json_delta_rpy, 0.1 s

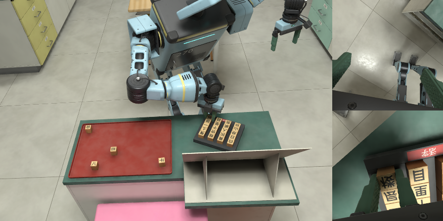R 466 -97 42, -1 -1 -100, 76 65 -2, 25. L 413 312 282, 0 0 -100, 0 -100 0, 110. Base. Camera 1286 -592 1056, -67 23 -71, 40 91 -8

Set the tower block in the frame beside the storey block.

{"right": {"grip": 0.00}}
